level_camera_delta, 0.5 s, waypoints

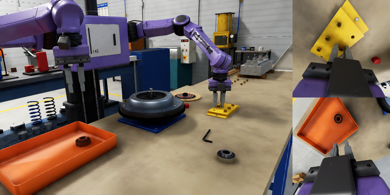R -215 140 626, 1 100 0, 94 0 34, 22. L 333 334 979, 0 100 0, -99 0 14, 22. Base. Camera 361, -1 28 96, 100 5 0

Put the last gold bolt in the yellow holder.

R500500500 L494475499500498500500 B500500500
